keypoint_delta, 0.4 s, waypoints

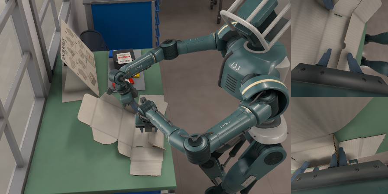R -80 1154 1309, 38 92 -3, 7 0 100, 2. L -21 1155 1170, 1 92 39, 100 -1 0, 51. Base. Camera 2044, -2 64 77, 100 3 0

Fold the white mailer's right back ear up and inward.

R517500500475508506475508497 L508496498486505495495498499 B500500500
